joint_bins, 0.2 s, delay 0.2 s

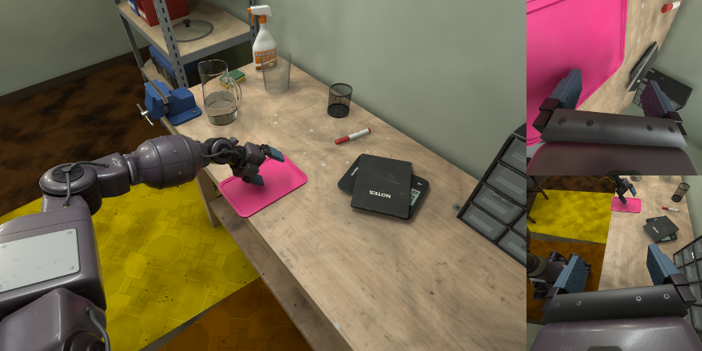R joints 77 46 -19 96 -63 81 -41, 610 -79 1296, -11 89 -45, 97 20 16, 94. L joints 21 86 -25 83 -59 28 -133, 644 588 945, 72 -28 -63, 59 -22 77, 94. Torso joints 208. Camera 306 33 1632, 33 58 -74, 82 -56 -7

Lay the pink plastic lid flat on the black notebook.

128 128 128 128 128 128 128 255 128 127 128 127 128 128 127 254 128
